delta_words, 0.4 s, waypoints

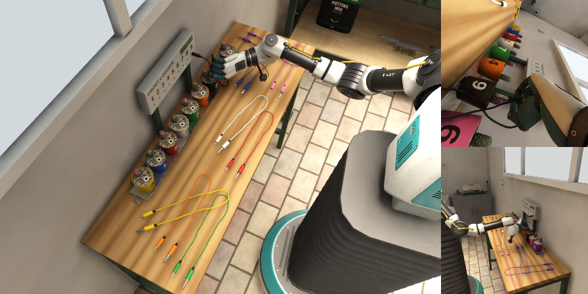R -46 940 890, -88 26 39, -43 -12 -90, 2, tips 17 34 106, 18 57 109, 6 45 62, -10 44 56, -23 42 51. Base. Camera 1064, -1 86 51, 100 1 0

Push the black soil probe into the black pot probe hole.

R right 1 down 4 close 2t501512494i502488493m500500500r500500500l500500500 B500500500
